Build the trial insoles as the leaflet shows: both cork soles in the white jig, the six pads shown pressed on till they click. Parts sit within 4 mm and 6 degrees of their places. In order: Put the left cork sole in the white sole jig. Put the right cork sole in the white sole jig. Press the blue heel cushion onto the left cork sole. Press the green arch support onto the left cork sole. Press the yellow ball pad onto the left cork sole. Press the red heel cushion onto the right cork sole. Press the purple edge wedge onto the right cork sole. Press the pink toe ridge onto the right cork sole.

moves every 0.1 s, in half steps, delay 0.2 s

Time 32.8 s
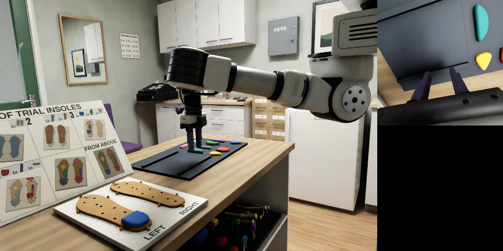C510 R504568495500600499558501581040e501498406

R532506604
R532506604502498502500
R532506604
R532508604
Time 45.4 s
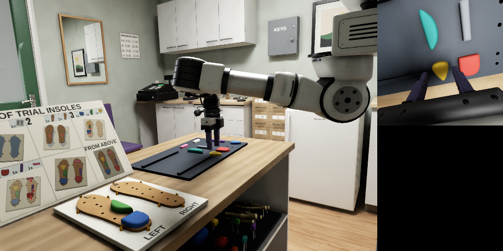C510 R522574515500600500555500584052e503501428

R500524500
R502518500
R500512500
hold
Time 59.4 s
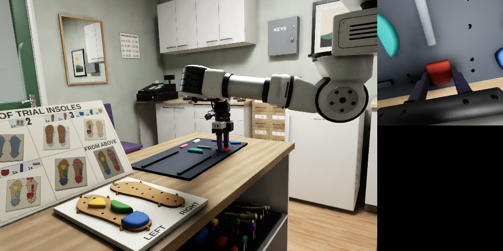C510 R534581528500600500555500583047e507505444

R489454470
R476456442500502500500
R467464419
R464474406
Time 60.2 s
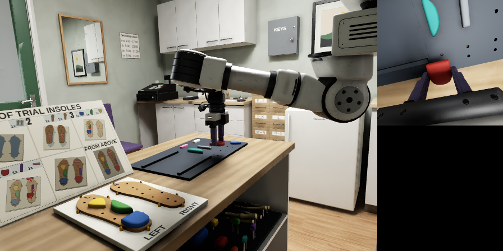C510 R525568506499600501556500583047e502496419

R461492400
R461494400500502500500
R460496398
R460496398
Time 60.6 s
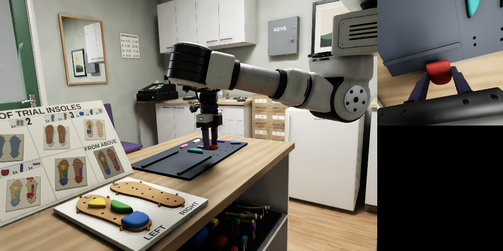C510 R517566484500600500557500582047e503496395

R461498400
R461500400498502500500
R460500398
R460502398e554514414
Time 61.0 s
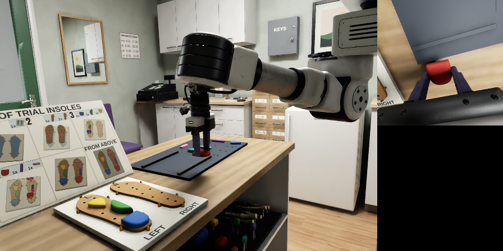C510 R508565462500600501558500582047e511495372

R461504400500502498500
R461506400
R461506400
R463508402
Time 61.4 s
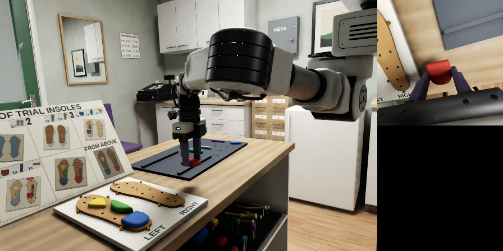C510 R499566439500600500559500581047e522498352

R465512408500502502500
R467516417
R476520440
R485520462
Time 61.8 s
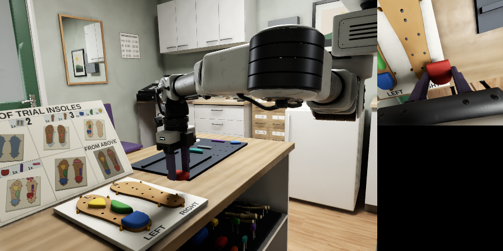C510 R490567418500600500560500580047e535501340

R492512481
hold
hold
hold
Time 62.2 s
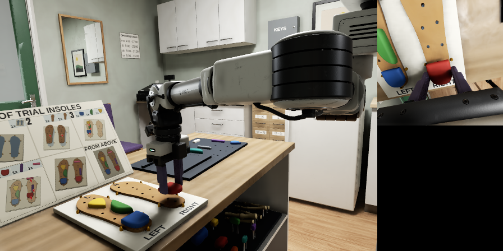C510 R486571408500600500560500580047e539503336

R500512502498500500500
R500526502
R500526500
R500520500
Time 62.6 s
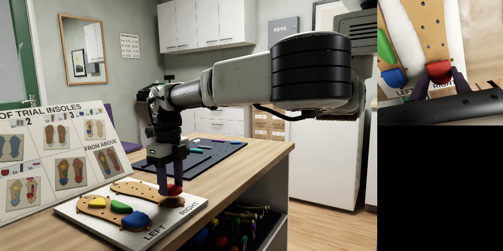C510 R487573409500600499560501580047e539503336

R500516500
R500512500
R500514500
R500516500
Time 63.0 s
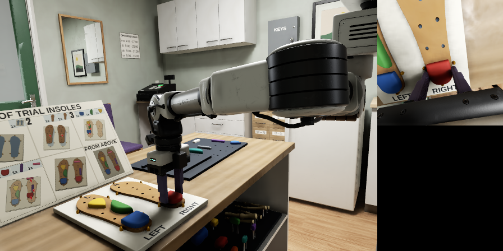C510 R486577408500600499560501580047e538505336

R500522500500500500500
R500528500
hold
hold
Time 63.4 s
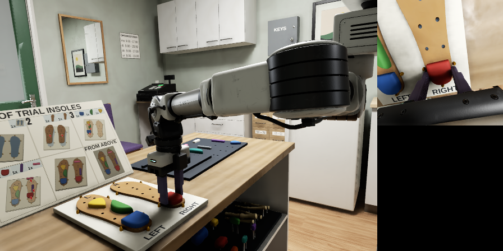C510 R486578408499600500560501580047e538506336

R502510500
R502498500
R502494500
hold
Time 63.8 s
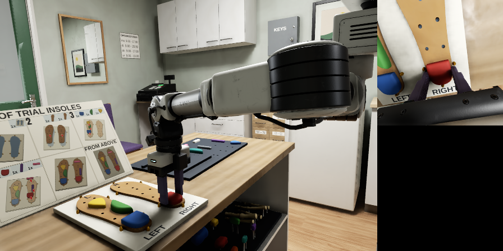C510 R486578408499600500560501580047e538506336

hold
hold
R500502500
R500506500500500500510
hold
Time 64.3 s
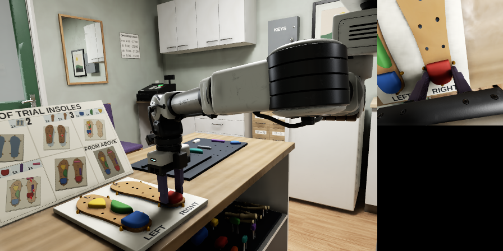C510 R487577408499600500560501580047e539505336

hold
hold
hold
hold
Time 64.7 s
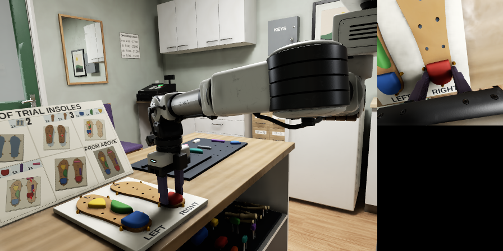C510 R487578408499600500560501580052e538506336

R500498500
R500482502
R502466508
R510466537e483488514
R518474570
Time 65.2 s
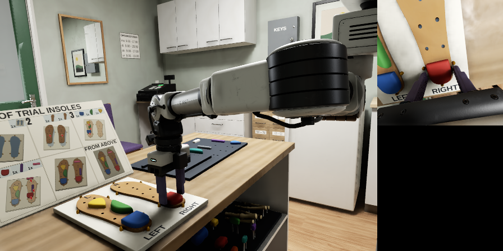C510 R487576409499600500560501580057e538505336

R525482591
R527488600500498500471
R530490604
R530492604
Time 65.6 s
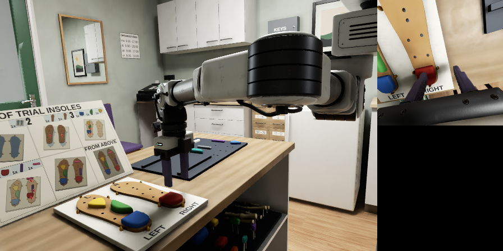C510 R490570422499600499560501580057e531502342

R528494604
R528494604500498500500
R530496604
R530498604
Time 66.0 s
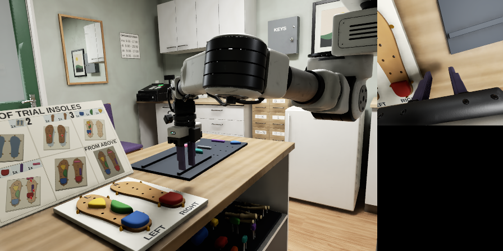C510 R497568445499600499559501581030e518499358

R528498604
R530498606
R530498606500498500500
R528500604e475508604
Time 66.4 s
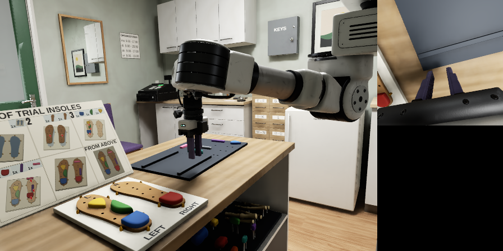C510 R504568468499600499559501581028e507498379

R528500604
R528500604
R530500604502498500500
R530502604
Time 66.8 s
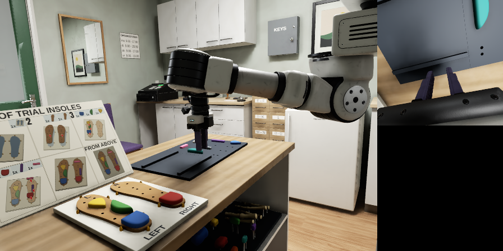C510 R510567491500600499558501582028e501499402

R528504604
R528504606
R530504606
R530504604502498502500
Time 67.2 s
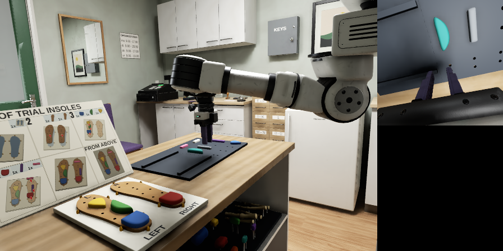C510 R517568514500600499557501582028e502500426

R528504604
R528506604
R528508604
R528510604
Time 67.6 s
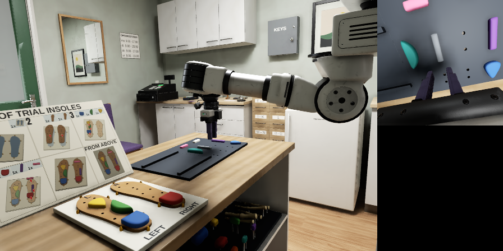C510 R524569537500600500556500583028e509503448

R524512597
R522514585500498502500
R515516564
R510518543
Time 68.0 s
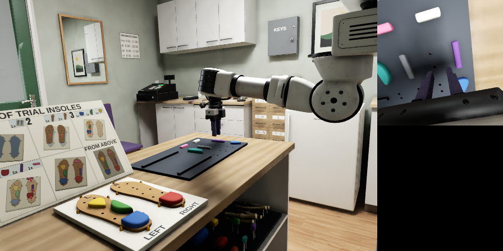C510 R530571559501600499556500583028e523508470

R503512520
hold
R498500500502500500500
hold
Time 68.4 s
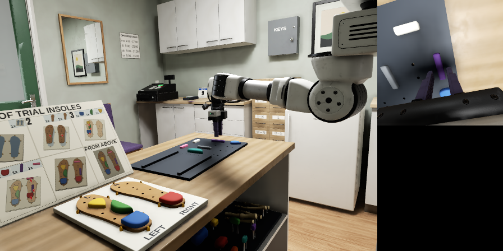C510 R533574569500600499555501583028e533511480

R500502500
R498514498
R498526498
R498528498
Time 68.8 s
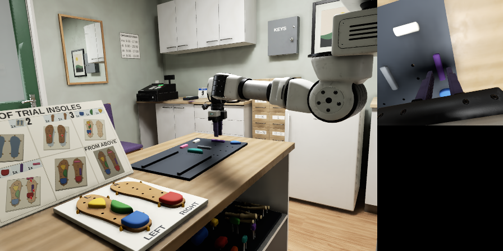C510 R533574569500600500555500583028e532511479

R500524500
R500518500
R500512500
hold
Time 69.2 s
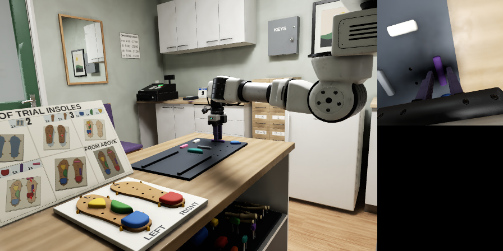C510 R533580569500600500555500583028e532514479

hold
R500500500500500500472
hold
hold
hold
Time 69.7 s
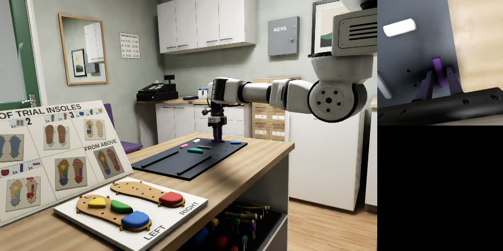C510 R533581569500600500555500583028e532515479

hold
hold
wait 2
R500480500
R499462494
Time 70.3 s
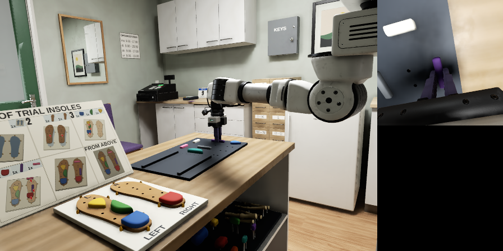C510 R533581569500600500555500583015e532515479

R487454468
R476458438
R466466415
R461474402
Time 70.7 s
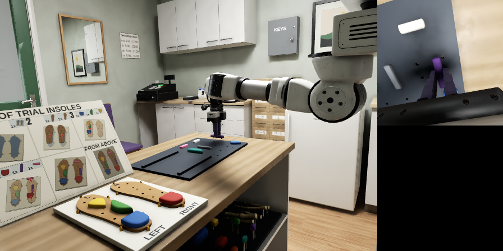C510 R531573565500600500555500583015e529511476

R460480396500502498500
R460486396
R460488396
R460490396
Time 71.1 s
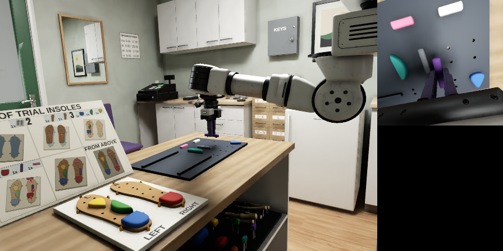C510 R522568543500600501556499583015e513504456

R459492394498502498500e467494399
R457494395
R457494395
R459494394
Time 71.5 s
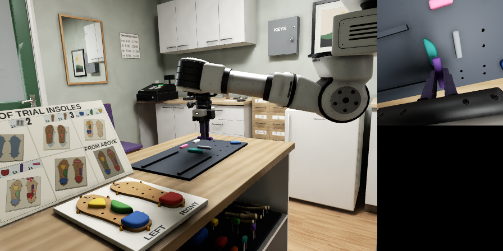C510 R513566521500600501557500582015e504501434

R460496396
R460498396500502498500
R458498397
R458500397
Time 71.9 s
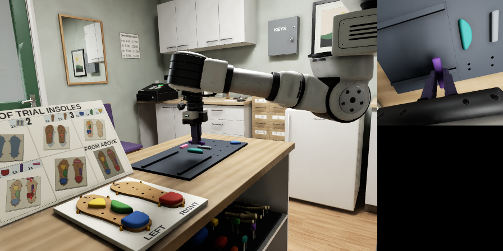C510 R504565498500600500557500582015e501499411

R460500396498502500500
R460500396
R458502397
R458504397e533512410
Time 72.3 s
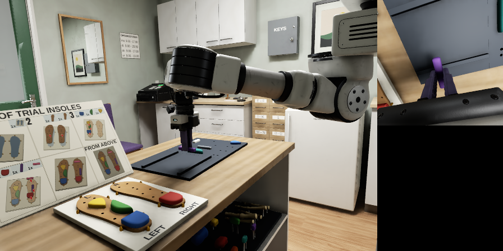C510 R495565475500600500558500581015e504498388

R460504396500500500500
R460504398500502500500
R460506398
R460510398
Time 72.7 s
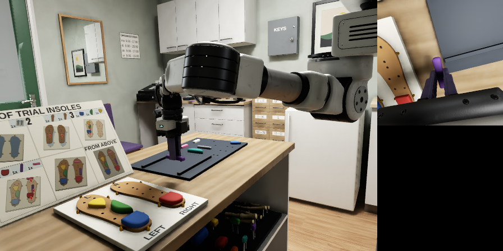C510 R486565453500600500559500581015e511500369

R462512404
R466514415500502500500
R476518438
R485520460
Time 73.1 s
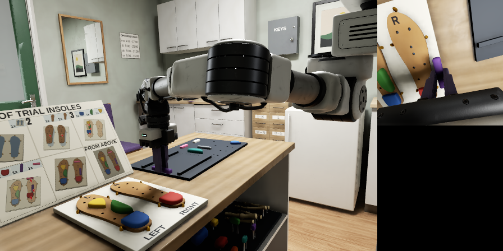C510 R477568431500600500559500581015e520502354

R491512479
hold
hold
hold
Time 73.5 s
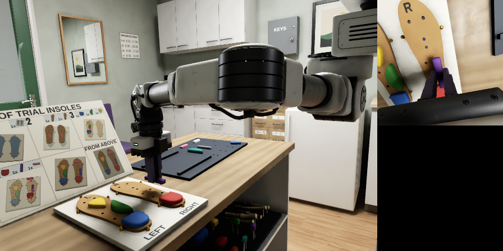C510 R474571423500600500560500580015e524504349

R500516502498498502500
R502530502
R502528502498500502500
R502522500
R500516500
